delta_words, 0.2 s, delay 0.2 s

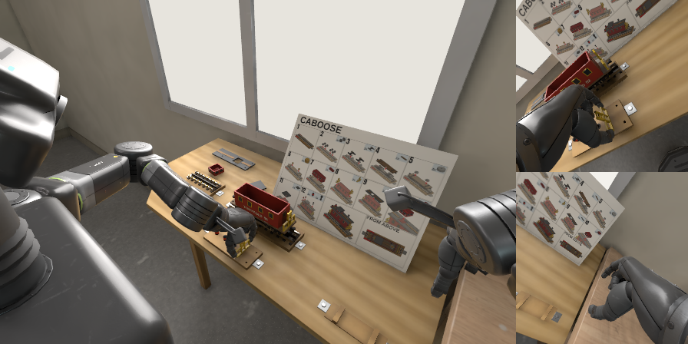R 287 389 265, 0 100 0, 64 0 77, 41, tips 15 8 124, 15 85 125, 7 43 74, -10 40 66, -22 39 60. L -59 551 469, 0 100 1, -65 0 -76, 31, tips 15 -15 124, 15 -77 125, 6 -44 68, -10 -40 60, -21 -39 55. Base. Camera 586, -2 56 82, 100 3 0

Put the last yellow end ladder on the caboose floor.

R right 0 tipaway 0 open 1t499500500i500500500m500500500r500500499l500500499 L up 4 close 15t501493499i501508499m500499497r500499498l500499498 B500500500
